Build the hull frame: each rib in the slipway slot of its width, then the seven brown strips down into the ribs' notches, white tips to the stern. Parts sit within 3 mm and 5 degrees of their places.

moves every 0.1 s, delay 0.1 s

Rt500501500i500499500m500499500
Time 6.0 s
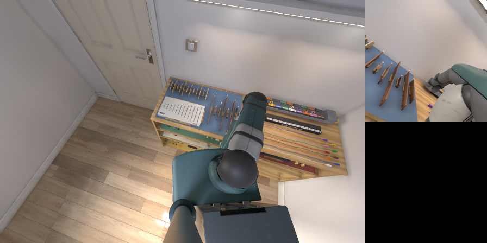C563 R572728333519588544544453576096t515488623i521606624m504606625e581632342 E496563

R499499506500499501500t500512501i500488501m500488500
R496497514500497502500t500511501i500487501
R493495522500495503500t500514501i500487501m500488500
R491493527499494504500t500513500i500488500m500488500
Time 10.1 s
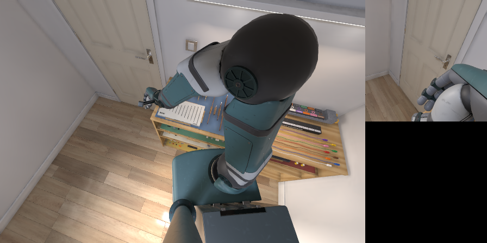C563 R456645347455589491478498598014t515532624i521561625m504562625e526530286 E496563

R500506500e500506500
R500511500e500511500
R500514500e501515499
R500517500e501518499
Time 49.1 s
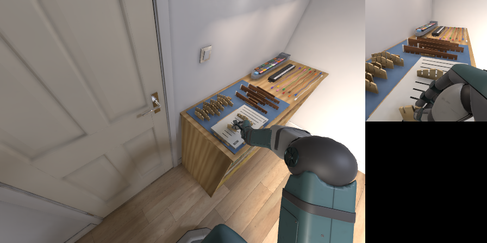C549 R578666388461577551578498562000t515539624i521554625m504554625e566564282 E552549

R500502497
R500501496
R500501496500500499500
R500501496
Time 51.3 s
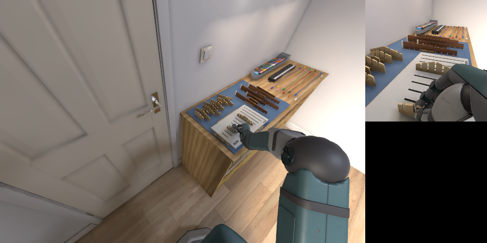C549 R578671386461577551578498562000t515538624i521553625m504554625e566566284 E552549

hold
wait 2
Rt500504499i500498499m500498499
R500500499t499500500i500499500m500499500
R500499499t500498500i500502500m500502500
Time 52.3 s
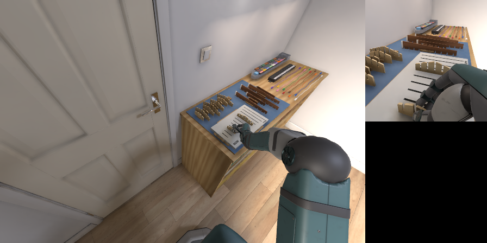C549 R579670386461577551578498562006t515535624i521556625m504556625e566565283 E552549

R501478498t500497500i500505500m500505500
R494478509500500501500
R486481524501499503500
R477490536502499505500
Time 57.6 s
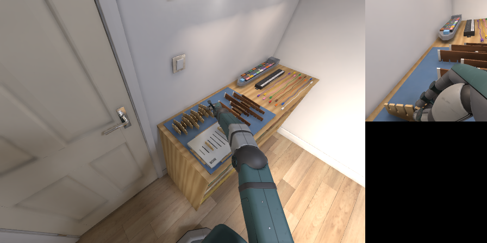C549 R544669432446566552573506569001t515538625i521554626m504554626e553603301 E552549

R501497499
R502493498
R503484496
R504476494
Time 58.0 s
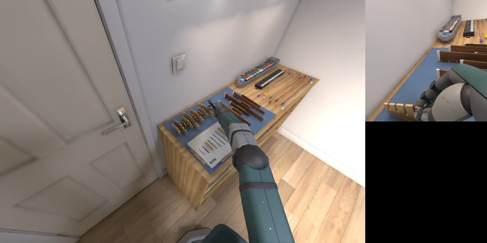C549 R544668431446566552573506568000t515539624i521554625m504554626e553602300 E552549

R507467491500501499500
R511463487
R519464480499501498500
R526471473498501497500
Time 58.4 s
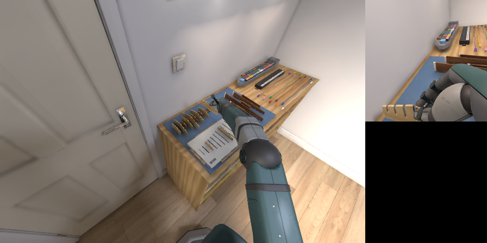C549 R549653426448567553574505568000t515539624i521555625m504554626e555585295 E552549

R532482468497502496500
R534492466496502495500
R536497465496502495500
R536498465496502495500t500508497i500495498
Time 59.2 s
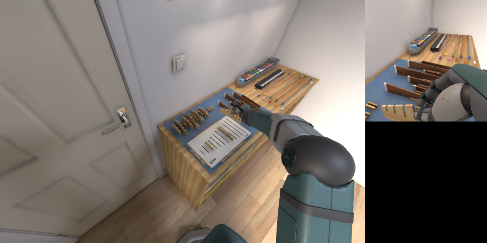C549 R577648400459577549577500563000t515539624i521554625m504554626e564563282 E552549

R517521484
R507523493
R502519499
R501512500
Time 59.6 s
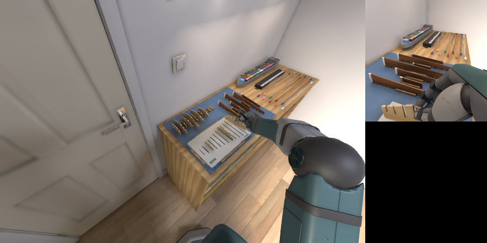C549 R583658394462579548578499562000t515539624i521554625m504554626e567563281 E552549

hold
hold
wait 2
R500501500501499498500
R500502500502498496500t499507498
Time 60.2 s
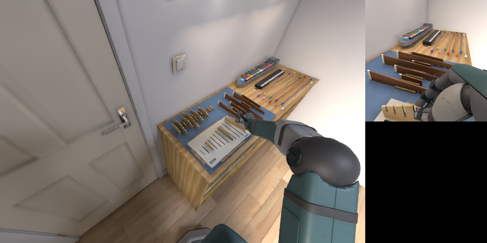C549 R583659394462579548578499563000t515539624i521554625m504554626e567564282 E552549

R499503500502497496500
R499504499501497496500
R499505499
R500506499
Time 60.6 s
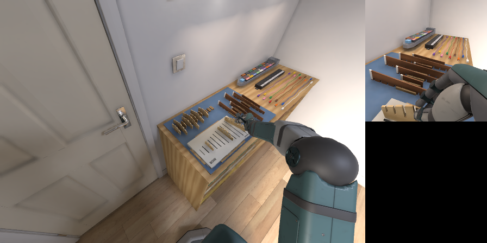C549 R583660394465580548576494565000t515539624i521554625m504554626e567564282 E552549

R500504498
R500501497
R500499496
R500500496
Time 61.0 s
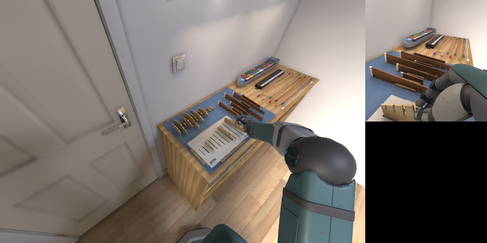C549 R583661393465580548575493566000t515539624i521554625m504554626e567565283 E552549

R500502496
R500503496
hold
hold
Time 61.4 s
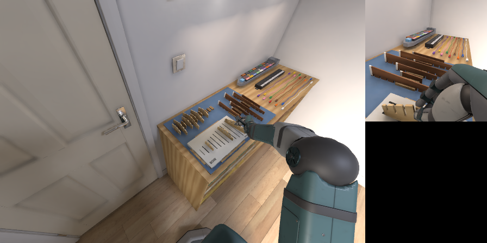C549 R583662392465580548575493565000t515539624i521554625m504554626e567564282 E552549

hold
R498501505501500500500
R496502509501500501500
R496504507
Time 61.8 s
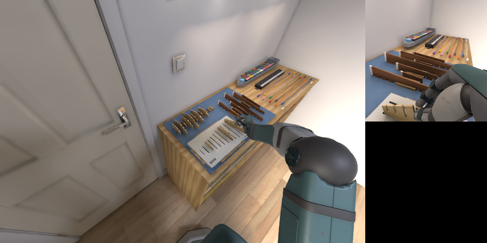C549 R582663394465580549575493566000t515539624i521554625m504554626e567565283 E552549

R500504502
R502505499
R503508498500500499500
R503509497499500499500
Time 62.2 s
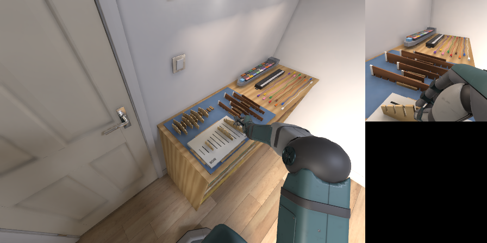C549 R582665394465580549575493565000t514539624i521554625m504554626e567567284 E552549

R503509497
R503506498
hold
hold
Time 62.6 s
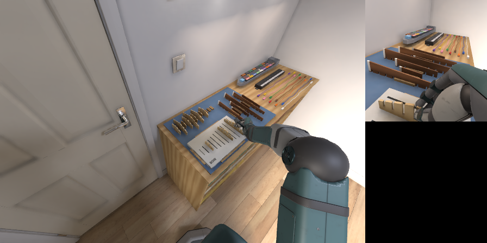C549 R583667393465580548575493565000t514539624i521554625m504554626e568568285 E552549

R500500500
Rt501506498i500496499
Rt500502500i500499500m500499500
R500499500t500499500i500501500m500501500
Rt500497500i500503500m500503500
R500498500i500503500m500503500
R501495499t500498500
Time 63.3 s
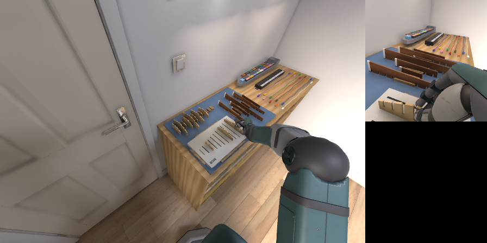C549 R583667393465580548575493565003t514537625i521555625m504555626e568567285 E552549

R501491498m500503500
R500485498t501500500m500502499
R496481501501500501500t501497500i500504500m500504499
R484483510503500504500
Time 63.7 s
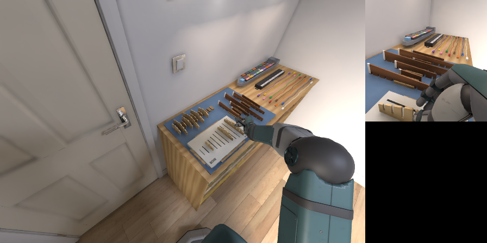C549 R583662392465580549575493565007t515536625i521558626m504559625e567564282 E552549

R470491519504500507500
R461499527505500508500
R457502530506500509500t500499500
R455503531507500510500
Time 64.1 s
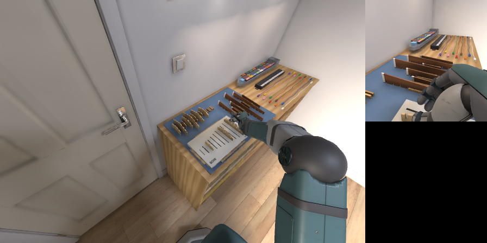C549 R571659401458574553576497565013t515533625i522561626m504561625e562568286 E552549

R455503531507499510500
R458504530506499509500
R462505528505499508500
R470507524504499506500
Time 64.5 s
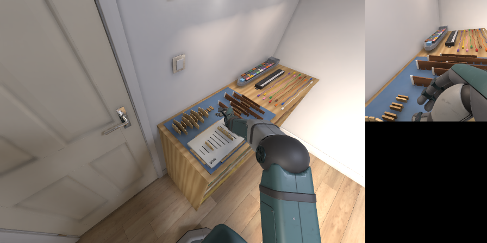C549 R552660413448563558575501566014t515532624i522561626m504561625e555578292 E552549

R477508519503499504500
R486507513
R491505509501499501500
hold
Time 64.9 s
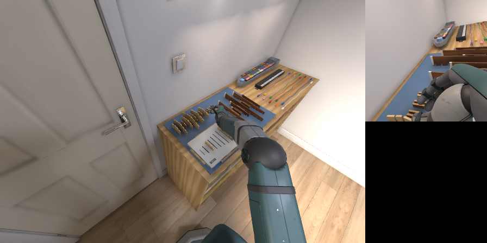C549 R544663420444558559574503567014t515532624i522561626m504561625e553585296 E552549

hold
hold
hold
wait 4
R499503502
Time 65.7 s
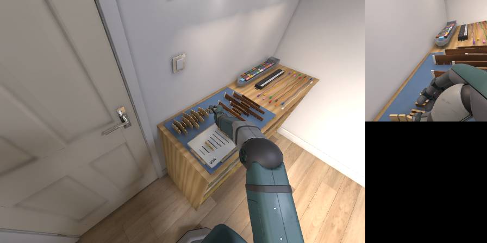C549 R543663421444558559574503567014t515532624i522561626m504561625e552586296 E552549

R497507505
R494511508
R492514509500499501500
R493513509
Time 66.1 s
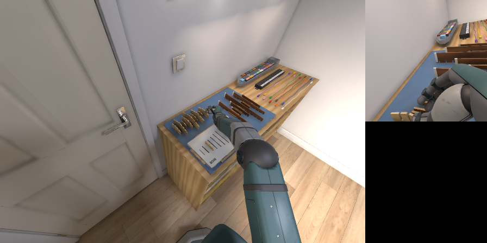C549 R541667424443558559574504568014t515532624i522561626m504561625e552591298 E552549

R494511507
R496508505
R497505503t500506500i500495500m500495500
R499503502
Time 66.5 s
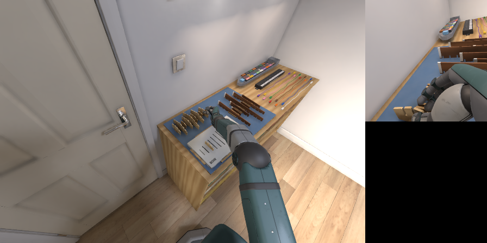C549 R539671426443557558573504568014t515532625i522561626m504561625e551596299 E552549

R499501501i500494500m500495500
R500500501500500500500t500505500i500494500m500495500
R499500501t500505500i500494500m500495500
Rt500500499m500495500
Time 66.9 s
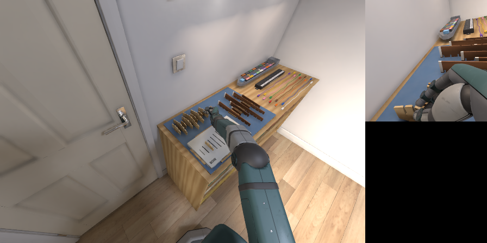C549 R538671427442557558573504568002t515538625i522555626m504555626e551597300 E552549

Rt500504498i499497498m501499499
Rt501509496i499495497m501499498
Rt501511497
hold
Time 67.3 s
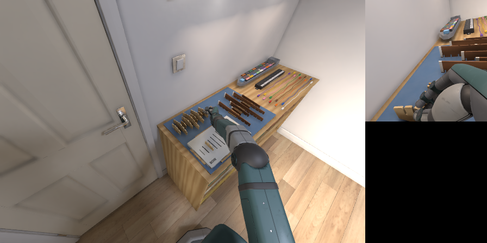C549 R538672427442557558573504568000t515539624i521553625m504554625e551597300 E552549

R500496499m500498499
R501492499
R502484498m500497499
R503477496
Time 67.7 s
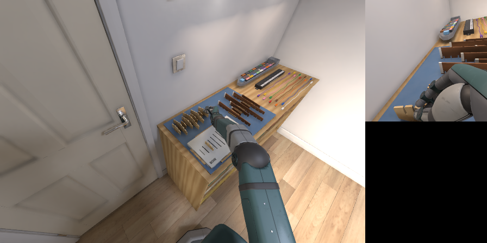C549 R539670427442557558573504568000t515539624i521554625m504555625e551596299 E552549

R506469492
R510464487500501499500
R517465479499501498500
R523471472497501497500
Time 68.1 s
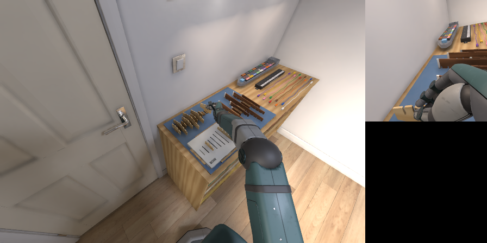C549 R543655421444558559574503567000t515539624i521554625m504555625e553581294 E552549

R528482467496502496500
R530492464495501495500
R531498462495501494500
R531499461495501495500
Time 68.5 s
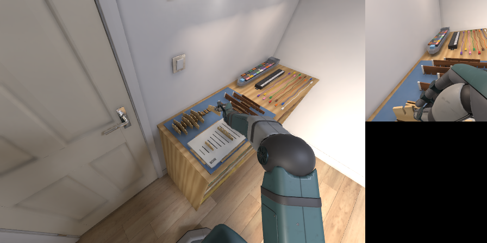C549 R554651409449564557576502565000t515539624i521554625m504555625e556569287 E552549

R532499461495502495500
R531500463495502495500
R527500468496501495500
R522500473496501496500
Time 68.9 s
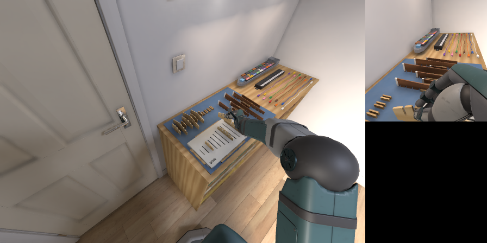C549 R568650392456572554577500563000t515539624i521554625m504555625e561558278 E552549

R516500481497501497500
R512500487498501498500
R507500493
hold
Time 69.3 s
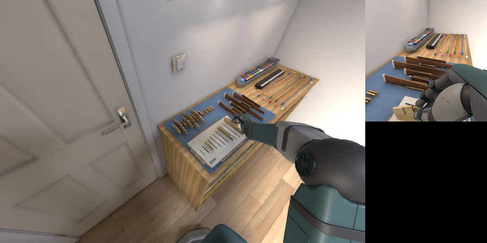C549 R573651386459574553578499562000t515539624i521554625m504555625e563555275 E552549

hold
hold
B495500500
B483500502
B467500505
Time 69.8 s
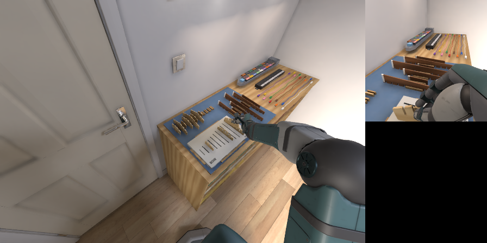C549 R573651386459575552578499562000t515539624i521554625m504555625e562555274 E552549

B455500507
B453500508
B461500507
B476500505
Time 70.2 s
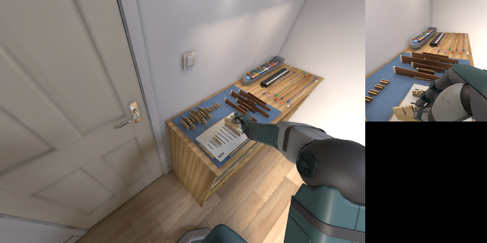C549 R574650386459575553578499562000t515539624i521554625m504555625e562555274 E552549

hold
hold
hold
hold
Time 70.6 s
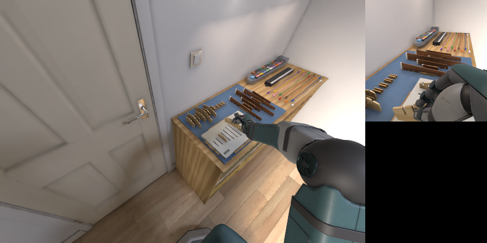C549 R574651386459575552578499562000t515539624i521554625m504555625e563555274 E552549

hold
hold
hold
hold
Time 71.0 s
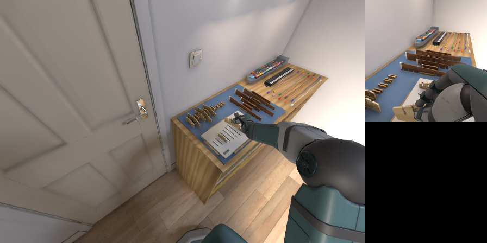C549 R573651386459575552578499562000t515539624i521554625m504555625e563555274 E552549

R502505499
R504511499499500499500
R506517498
R507519498499500498500
